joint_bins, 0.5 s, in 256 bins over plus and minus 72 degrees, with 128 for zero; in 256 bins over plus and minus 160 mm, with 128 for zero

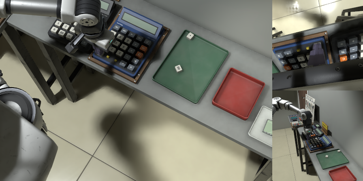R joints -76 104 90 133 80 81 -61, 585 54 45, 0 0 -100, -9 100 0, 0. Torso joints 553. Camera 162 -487 1278, 28 28 -92, 59 -81 -6

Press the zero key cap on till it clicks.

135 132 119 124 118 133 131 63 128
